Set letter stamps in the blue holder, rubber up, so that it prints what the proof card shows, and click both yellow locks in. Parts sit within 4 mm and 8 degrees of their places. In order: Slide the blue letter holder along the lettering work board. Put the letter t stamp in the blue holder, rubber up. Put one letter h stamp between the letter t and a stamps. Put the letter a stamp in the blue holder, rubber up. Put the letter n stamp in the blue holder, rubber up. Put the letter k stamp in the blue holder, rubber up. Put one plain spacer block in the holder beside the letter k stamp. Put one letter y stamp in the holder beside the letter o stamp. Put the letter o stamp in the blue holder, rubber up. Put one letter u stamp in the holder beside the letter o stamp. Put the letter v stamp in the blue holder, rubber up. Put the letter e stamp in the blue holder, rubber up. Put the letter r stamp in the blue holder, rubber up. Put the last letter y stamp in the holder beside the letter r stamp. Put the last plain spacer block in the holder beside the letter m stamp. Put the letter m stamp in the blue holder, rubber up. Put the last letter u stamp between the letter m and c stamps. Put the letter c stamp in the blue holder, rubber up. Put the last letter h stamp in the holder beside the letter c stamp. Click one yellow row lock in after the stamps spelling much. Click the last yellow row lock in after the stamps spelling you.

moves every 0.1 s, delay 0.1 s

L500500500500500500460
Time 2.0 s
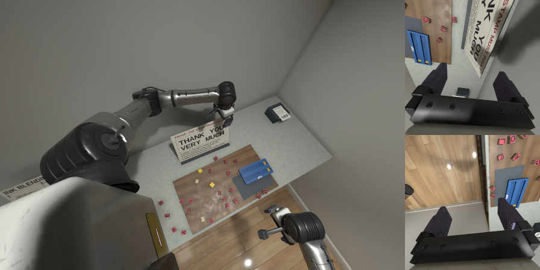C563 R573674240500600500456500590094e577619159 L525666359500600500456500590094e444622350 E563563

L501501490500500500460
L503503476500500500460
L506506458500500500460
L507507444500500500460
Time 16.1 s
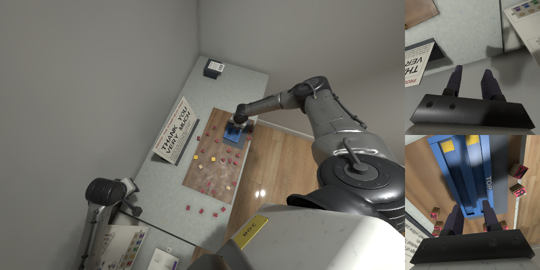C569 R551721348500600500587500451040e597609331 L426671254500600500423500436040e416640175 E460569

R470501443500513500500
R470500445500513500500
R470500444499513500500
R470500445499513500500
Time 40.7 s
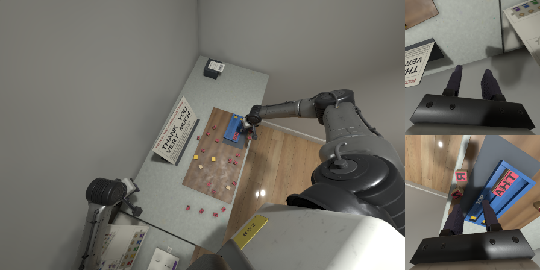C569 R576723349500600500407500462040e614612318 L427672251500600500423500436040e417640171 E460569

R517514503500476500500e496504501
R508511500500488500500
R502504501
R500500500500499500500
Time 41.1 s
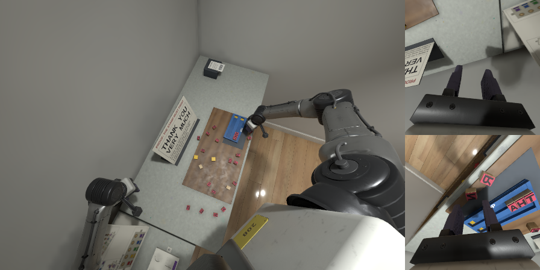C569 R580726353500600500418500443040e613612321 L426671254500600500423500436040e416640175 E460569

hold
R500500500
R500502500
R500511500
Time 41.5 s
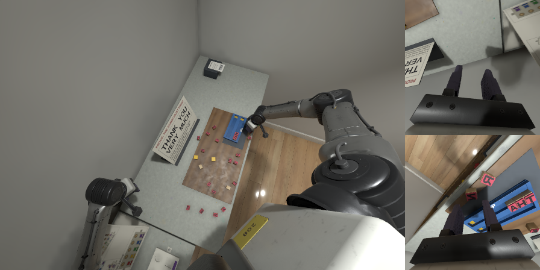C569 R580727353500600500418500443040e613612321 L426671254500600500423500436040e416640175 E460569

R500520500
R499525499
R500523499
R500514500
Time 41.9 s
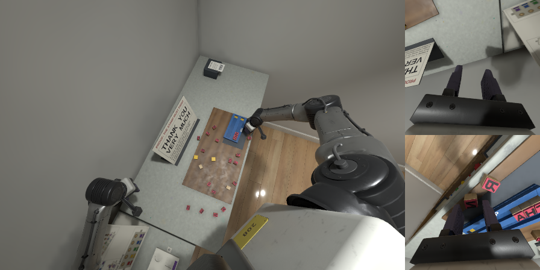C569 R580736352500600500418500443040e607620319 L426671254500600500423500436040e416640175 E460569

hold
R500500501
hold
R500500499500500500460
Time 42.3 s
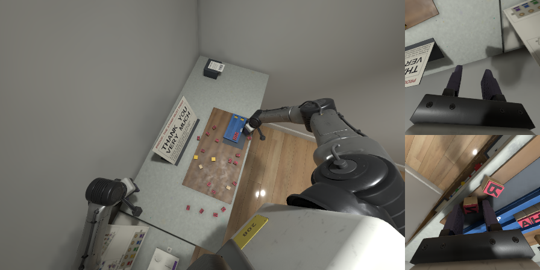C569 R580737352500600500418500443040e606621318 L426671254500600500423500436040e416640175 E460569

hold
hold
hold
hold
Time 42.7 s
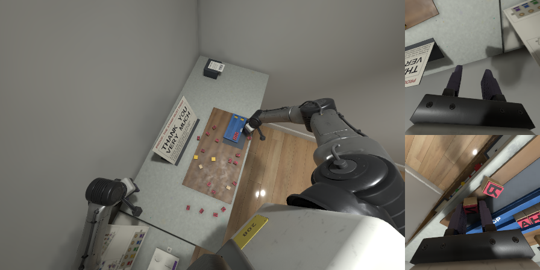C569 R580737352500600500418500443023e606621318 L426671254500600500423500436040e416640175 E460569

hold
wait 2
R500487501
R499474501500502500500
R495463502501510501500
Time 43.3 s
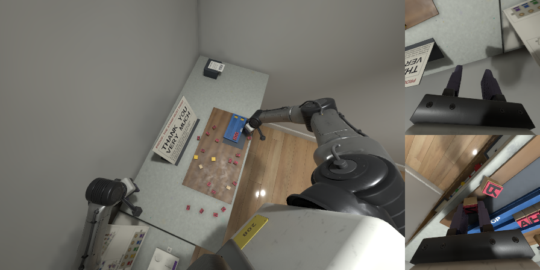C569 R580734352500600500418500443023e610617320 L426671254500600500423500436040e416640175 E460569

R488463501501520503500
R479476501500533505500
R472492502500544507500
R468502502500548508500e492510499
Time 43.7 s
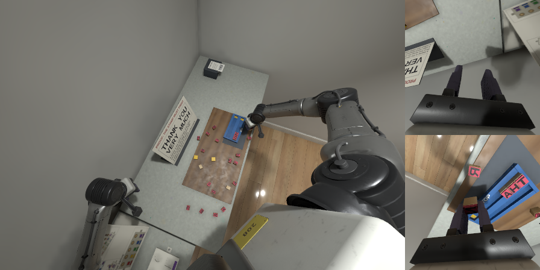C569 R574721353495600502403496476023e614611320 L427671254500600500423500436040e416640175 E460569

R470506502499546508500
R477511503499536507500
R485516501499525505500
R493512500499513503500
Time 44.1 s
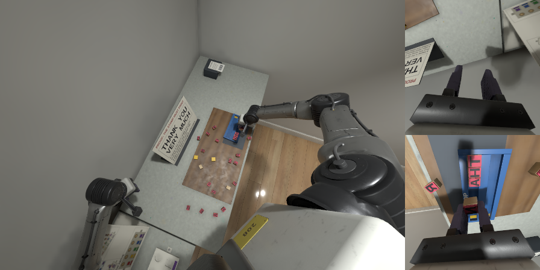C569 R563726351487599506407486533023e610618316 L427672251500600500423500436040e417641171 E460569

R498504500
hold
hold
R499506499501500500500
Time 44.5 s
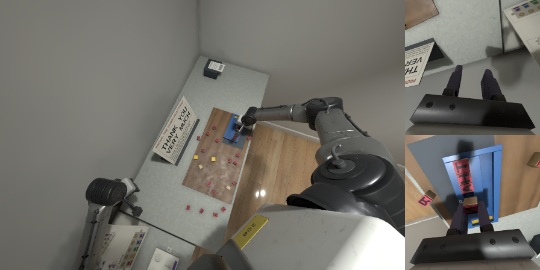C569 R562728351485599506410484540023e610619315 L427672251500600500423500436040e417640171 E460569

R500510499502500499500
R499512498
R500510499
R500508499
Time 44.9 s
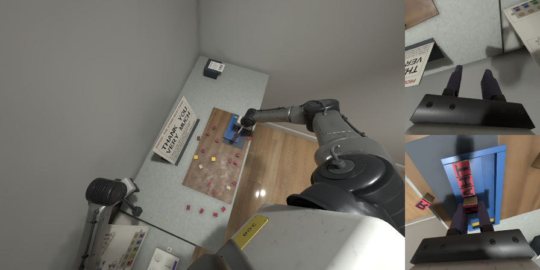C569 R562731351486599508410484540023e608622314 L427672251500600500423500436040e417640171 E460569

R501506499
R501504499
R502502499
R501503499499500496500
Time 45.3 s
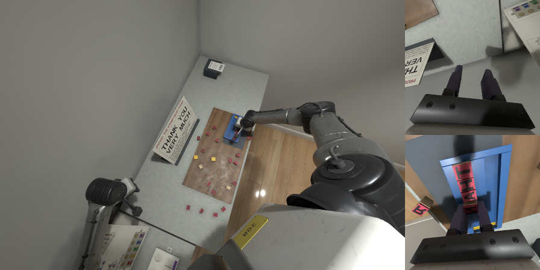C569 R562734350486599508410484540023e607624314 L427672251500600500423500436040e417640171 E460569

R499504500497500493500
R498505499496500491500
R498505498496500490500
hold
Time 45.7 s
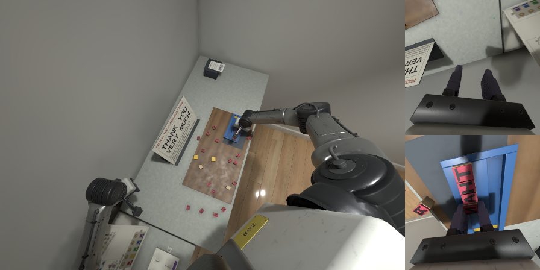C569 R562735350496600504409495540023e602626315 L427672251500600500423500436040e417640171 E460569

hold
R500501500500500500500
hold
R500501500500500500517
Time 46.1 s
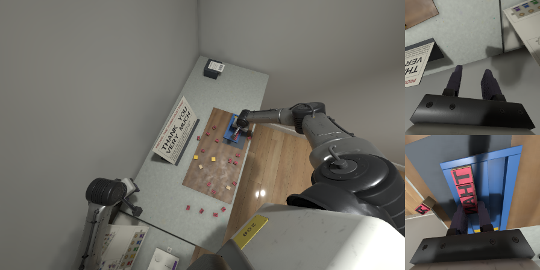C569 R561736350500600502409500540023e601626315 L427672251500600500423500436040e417640171 E460569

hold
hold
hold
hold
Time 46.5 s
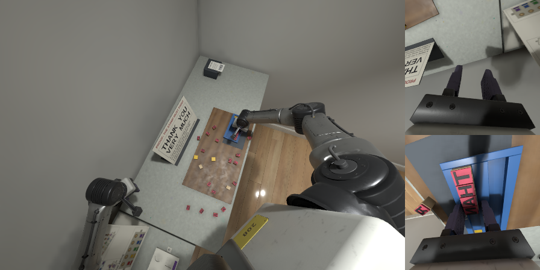C569 R561736350500600502409499540040e601627315 L427672251500600500423500436040e417640171 E460569

hold
R500497500
R500486500
R500473497500498500500
R498467485500486500500
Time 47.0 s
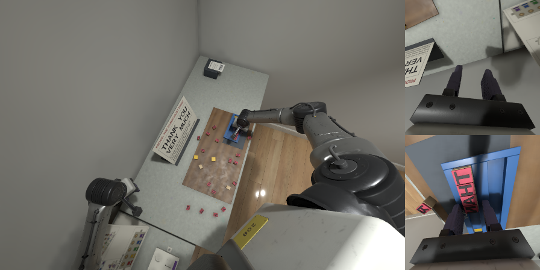C569 R561732349500600502408499540040e605623316 L427672251500600500423500436040e417640171 E460569

R495471469499471499500e520475507
R492483453499458499500
R490494444499449499500
R490500439499445499500
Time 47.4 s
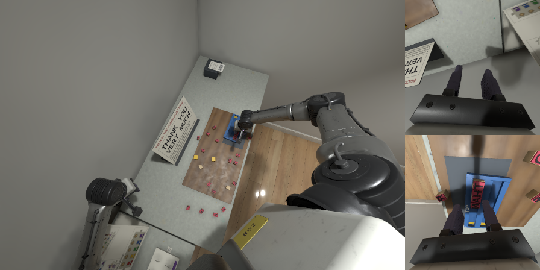C569 R558722332501600502401501485040e611615317 L427672251500600500423500436040e417640171 E460569

R490501440499445499500
R491500440498445499500
R491500440498445500500e492507500
R490500441499445500500e488509501
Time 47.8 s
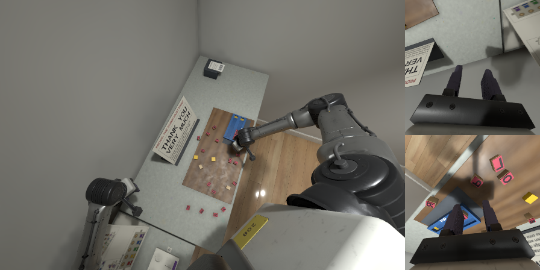C569 R555722306500600501443501418040e611617316 L427672251500600500423500436040e417640171 E460569

R489500441499445500500
R490500440499445499500
R491501441499445499500
R490502443499446500500e473521498
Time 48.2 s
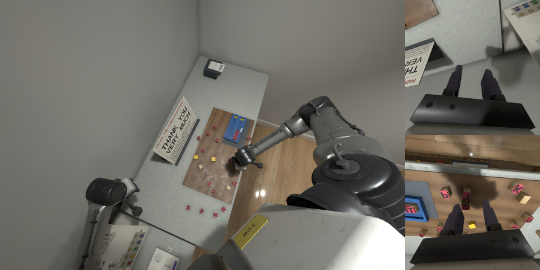C569 R551722284500600501511501401040e603624315 L427672251500600500423500436040e417641171 E460569

R490504446499449500500e468522497
R493510458499460500500e471521494
R496515471499473500500e477517492
R499511486500486500500
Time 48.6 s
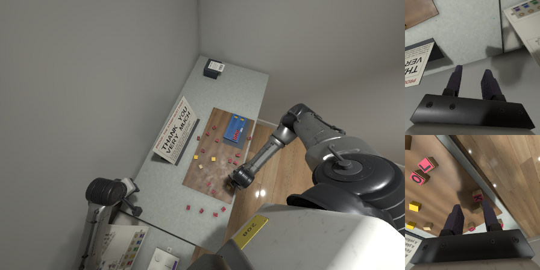C569 R547725267500600500569500428040e591632316 L426671254500600500423500436040e416640175 E460569

R499504495
hold
hold
R500510500500501500500
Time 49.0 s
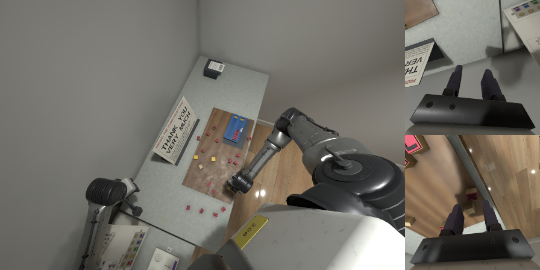C569 R547727262500600500575500434040e590634312 L427672251500600500423500436040e417640171 E460569

R500520500500502500500
R500525499
R500522500
R500514500
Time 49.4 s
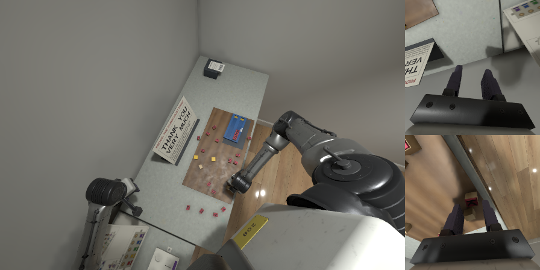C569 R547735262500600500574500433040e588638309 L427672251500600500423500436040e417640171 E460569

hold
hold
hold
R500500500500500500460
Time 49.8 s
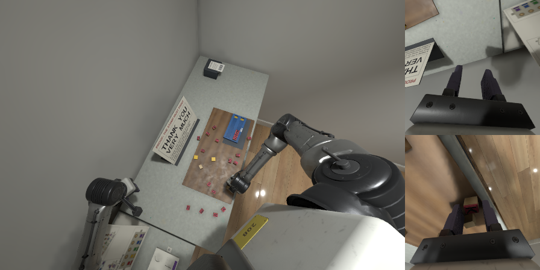C569 R547738262500600500574500433040e588638308 L427672251500600500423500436040e417640171 E460569

hold
hold
hold
hold
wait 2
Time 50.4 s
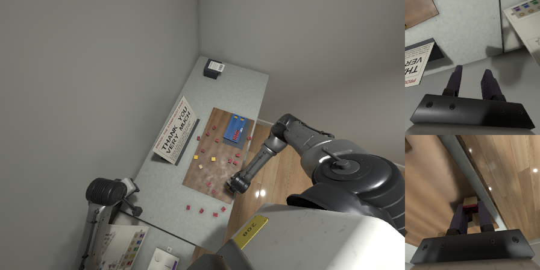C569 R547738262500600500574500433023e588638308 L427672251500600500423500436040e417640171 E460569

hold
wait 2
R500485500
R500470502500502500500
R503463515500512501500e519479516
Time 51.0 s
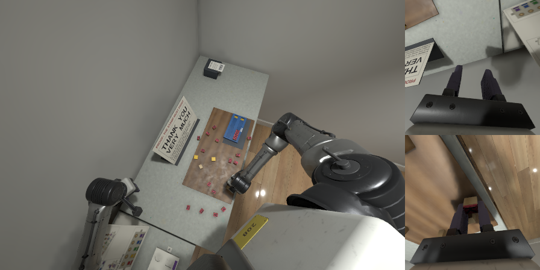C569 R547732262500600500573500432023e590636311 L427672251500600500423500436040e417640171 E460569

R506466529500525501500e527473516
R509479547500540502500e535471511
R510492559500551503500e536472506
R512499564500555504500e532475503
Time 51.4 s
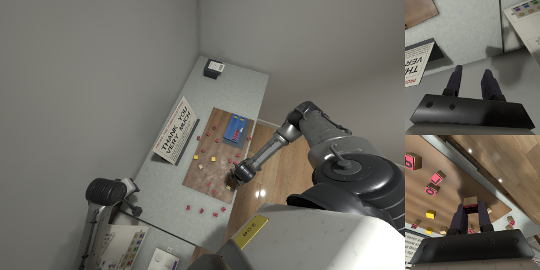C569 R551722283497600501519501402023e603624316 L427672251500600500423500436040e417641171 E460569

R512500565500556504500e526478502
R512500565499556504500
R512500565498556504500
R512500565497556504500
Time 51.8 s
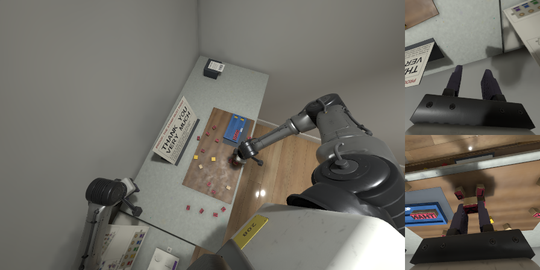C569 R555722307493600503449499414023e613616316 L427672251500600500423500436040e417640171 E460569

R512500564497556505500
R511500564497555505500
R511500564496555505500e498496504
R510502562496554505500e493500505
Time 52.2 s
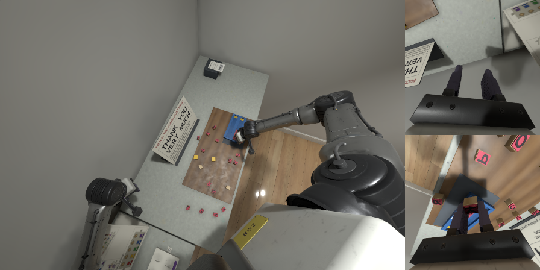C569 R560722334489599504403490479023e614613317 L427672251500600500423500436040e417640171 E460569

R510505558496550505500
R508511544496539504500
R506515530497527503500
R502512514499513502500
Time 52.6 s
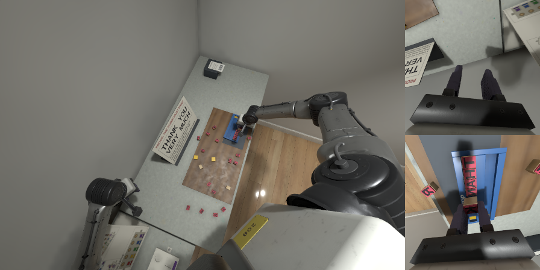C569 R564727355486599506410484540023e609617317 L427672251500600500423500436040e417640171 E460569

hold
hold
hold
R500505499501500499500
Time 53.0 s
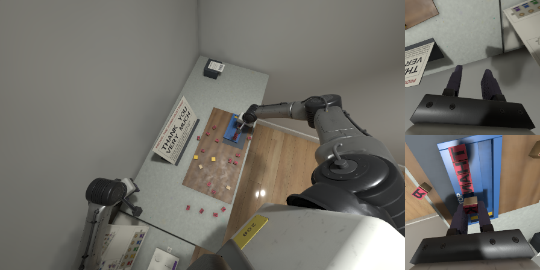C569 R564727355485599507410484540023e609618317 L427672251500600500423500436040e417640171 E460569

R500510499502500499500
R499512498
R499511499
R500508500
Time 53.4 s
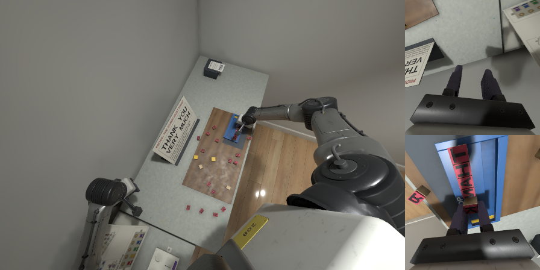C569 R564732354486599508410484540023e606621316 L427672251500600500423500436040e417640171 E460569

R500505500
R501503499
R501502499500500499500
R501503499499500496500
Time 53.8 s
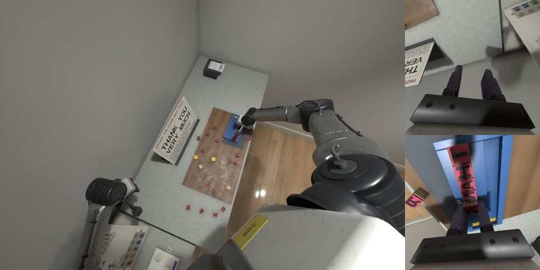C569 R564734354487599508410485540023e605623316 L427672251500600500423500436040e417640171 E460569

R499504500497500493500
R498505499496500491500
R498505498495500490500
R499503499
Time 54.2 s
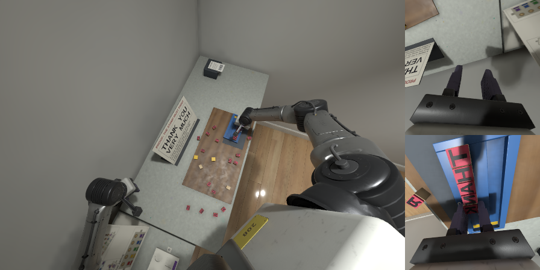C569 R563736354500600502409499540023e600625317 L427672251500600500423500436040e417640171 E460569

hold
hold
hold
R500501500500500499517
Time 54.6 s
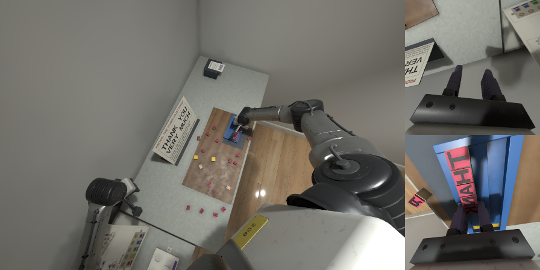C569 R563736354500600502409499541023e599625317 L427672251500600500423500436040e417640171 E460569

hold
hold
hold
hold
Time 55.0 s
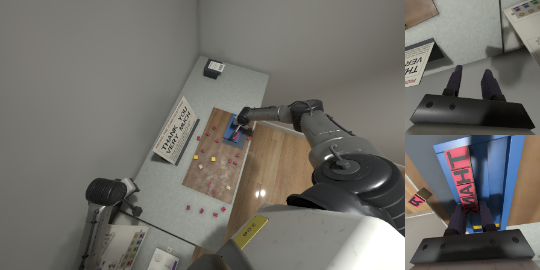C569 R563736354501600502409500541038e599626317 L427672251500600500423500436040e417640171 E460569

hold
R500497500
R500485500
R499473497
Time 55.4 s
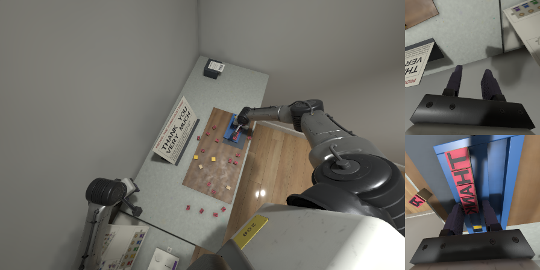C569 R563732353501600502409500541040e600624317 L427672251500600500423500436040e417640171 E460569

R496468484
R492472466500501501500
R488484450e519487498
R486494441499501500500
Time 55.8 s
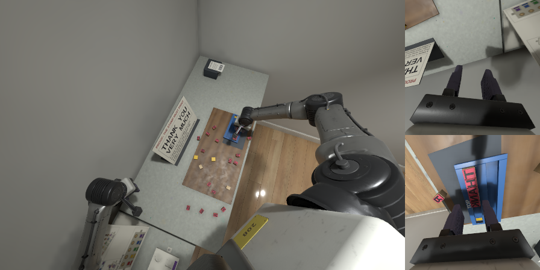C569 R559722338500600502409499541040e610616318 L427672251500600500423500436040e417641171 E460569

R484500436499501500500
R485501436499501500500
R485501437499501500500
R484500437
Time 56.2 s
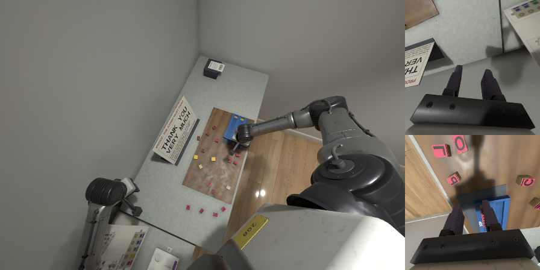C569 R552721315501600501410500543040e612619316 L426671254500600500423500436040e416640175 E460569

R484500437499501500500e497518486
R485500437499502500500e495520484
R485500438e494523481
R485501437e493526478
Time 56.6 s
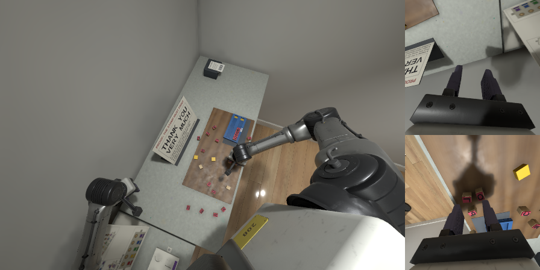C569 R547722285501600501410500545040e611628306 L427672251500600500423500436040e417640171 E460569

R485503438499501501500e491527475
R486505443e489527474
R490510456500501500500e489523477
R493514470
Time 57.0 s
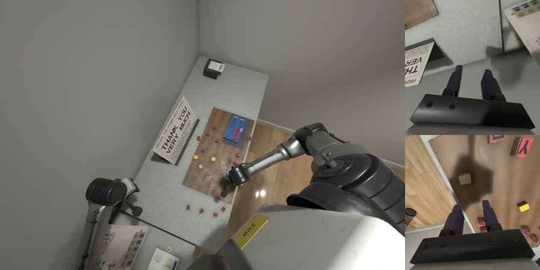C569 R542725265500600500411500546040e607639296 L427672251500600500423500436040e417641171 E460569

R496511485
hold
hold
hold
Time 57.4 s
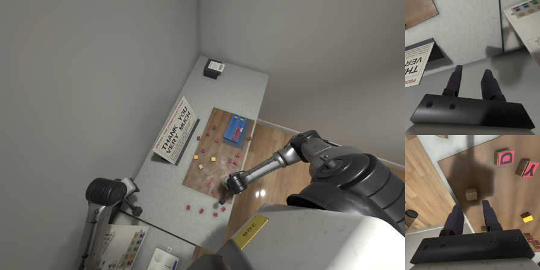C569 R541727261500600500411500546040e605642293 L427672251500600500423500436040e417640171 E460569

hold
hold
R500510501
R500521501
R500525500
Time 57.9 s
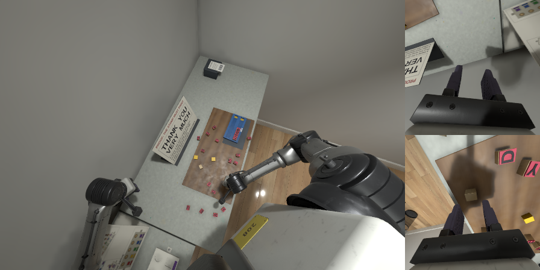C569 R541733261500600500411500546040e604643292 L427672251500600500423500436040e417640171 E460569

R500522499
R500514500
R500505500
hold
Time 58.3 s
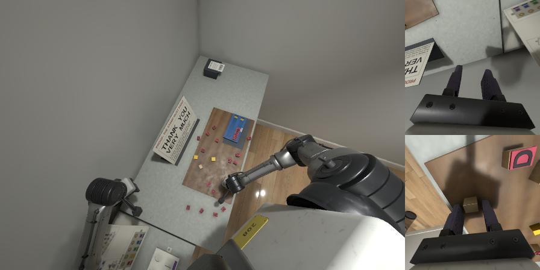C569 R541738261500600500411500546040e602645289 L427672251500600500423500436040e417640171 E460569

hold
hold
R500500500500500500460
hold
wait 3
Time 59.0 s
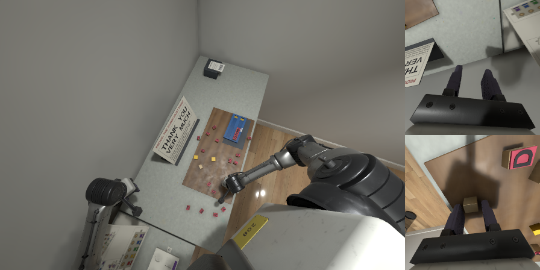C569 R541738261500600500411500546024e602645289 L427672251500600500423500436040e417640171 E460569

hold
hold
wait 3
R500487500e503495507
R500473502e508489512
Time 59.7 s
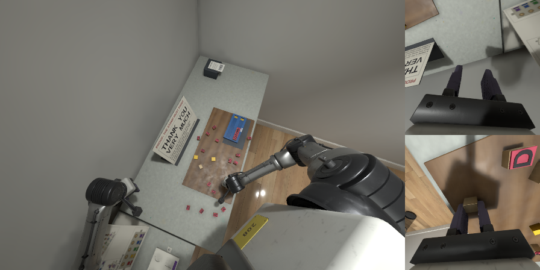C569 R541736261500600500411500546023e603645290 L427672251500600500423500436040e417640171 E460569

R503464512500499501500e514483517
R506464523e517478521
R511476540501499501500e517474525
R513491554501499502500e515471526
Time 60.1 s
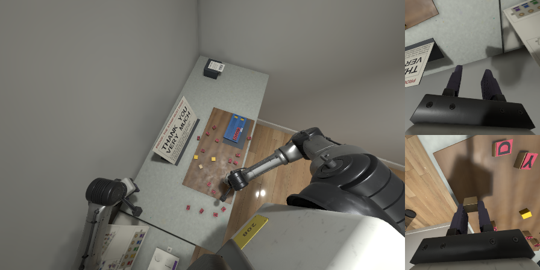C569 R543722270499600501411498545023e609636299 L427672251500600500423500436040e417641171 E460569

R515499560501500503500e513471525
R516500561501500503500
R516500560501499502500
R515500560502499502500
